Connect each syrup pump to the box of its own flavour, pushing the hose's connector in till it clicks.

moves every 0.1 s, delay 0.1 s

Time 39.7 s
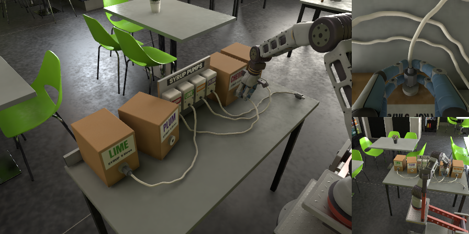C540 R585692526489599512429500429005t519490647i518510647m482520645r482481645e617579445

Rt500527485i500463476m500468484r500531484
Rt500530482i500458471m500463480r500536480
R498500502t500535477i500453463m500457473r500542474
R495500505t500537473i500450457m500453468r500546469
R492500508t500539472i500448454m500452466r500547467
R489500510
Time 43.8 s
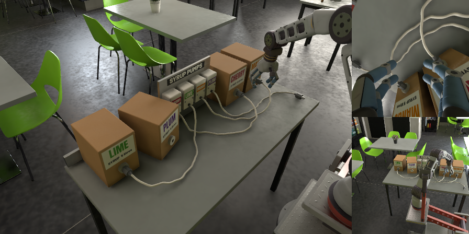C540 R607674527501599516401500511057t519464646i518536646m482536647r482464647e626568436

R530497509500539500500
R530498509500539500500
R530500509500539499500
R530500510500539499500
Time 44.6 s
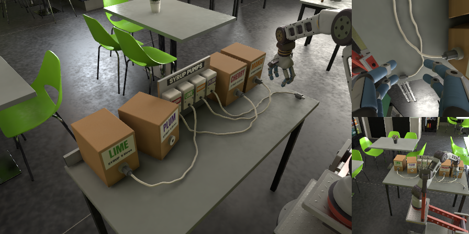C540 R632673534515599506464500593057t519464646i518536646m482536647r482464647e633575445

R530504511501540499500
R530506512500539499500
R530506512500539500500
R530508512500539500500
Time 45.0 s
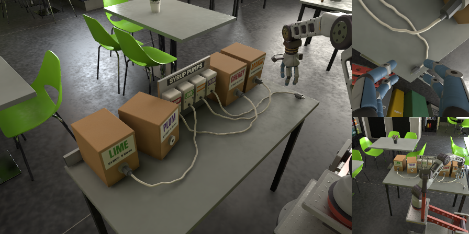C540 R644675538517599496519500598057t519464646i518536646m482536647r482464647e638582452

R530508511501539500500
R529510511500539500500
R528512510500538500500
R525516510500533500500
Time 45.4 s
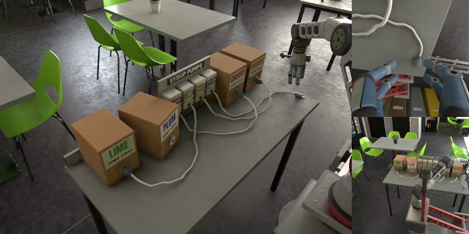C540 R656679542512599488567500574057t519464646i518536646m482536647r482464647e646592459

R522517509500526499500
R515517506500515499500
R508514503500506500500
R503508501
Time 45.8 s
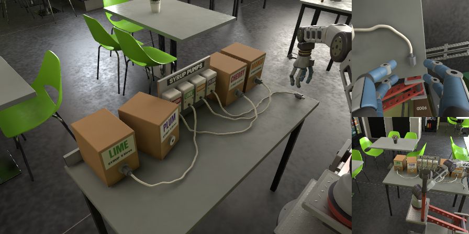C540 R662686544510598485584500555057t519464646i518536646m482536647r482464647e650599463

R501504501500501500500
hold
hold
R499510501500496500500t500501500i500498500m500498500r500502500
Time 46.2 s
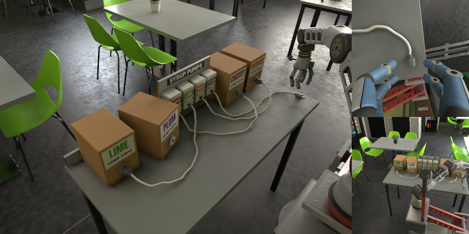C540 R663687545509598485584500554057t519464646i518536646m482536647r482464647e650600464

R499521502500492500500t500504500i500494499m500494499r500506499
R499529502500492500500t500517497i500475494m500475494r500525494
R500528501501493500500t500502500i500498500m500498500r500502500
R500526499t500501501i500500501m500500501r500500501
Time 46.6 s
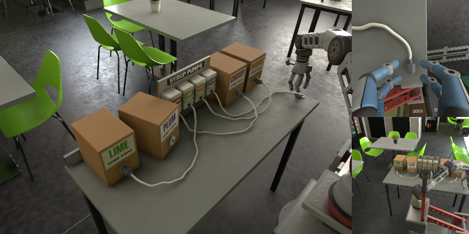C540 R662696545511598486578500562031t519474645i518521644m482521644r482479644e650604465

R501521498500498500500t500500501i500501502m500500502r500500502
R501515499500499500500t500512498i500485497m500485497r500515497
R501511498t500502500i500498500m500498500r500502500
R501506499t500501501i500499501m500499501r500501501
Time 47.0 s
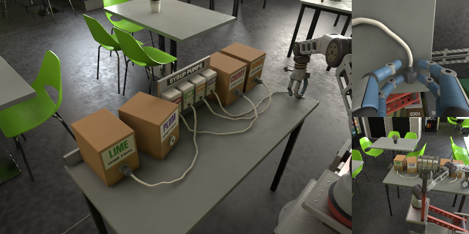C540 R663703545511598487577500564025t519478645i518518644m482520645r482480645e650606466

R501504499t500501501i500501502m500503501r500497501
Rm500501501r500498501
Rt500505500i500496500m500501500r500499500
Rt500504500i500496500
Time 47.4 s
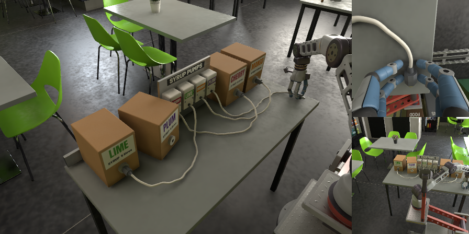C540 R663704545511598487577500564025t519479646i518520646m482523647r482477647e650606466

Rt500504500i500496500
Rt500504500i500496500
Rt500504500i500496500
Rt500504500i500496500
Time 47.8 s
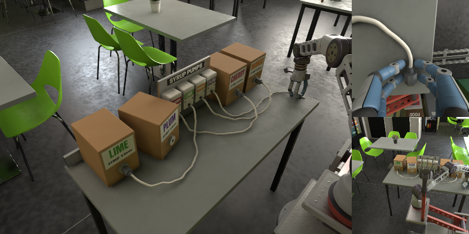C540 R663704545511598487577500564016t519483646i518515646m482524647r482477646e650606466

Rt500504500i500496500
Rt500504500i500496500
Rt500504500i500496500
Rt500504500i500495500
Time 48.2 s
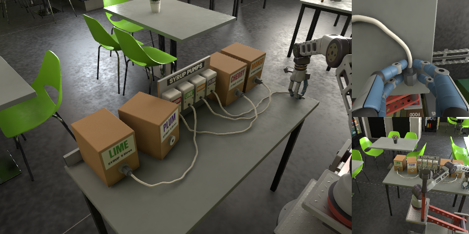C540 R663704545511598487577500564008t519488646i518512647m482524647r482476646e650606466

Rt500504500i500495500
Rt500505500i500494500
Rt500506499i500493499
Rt500503499i500496499m500498500r500501500
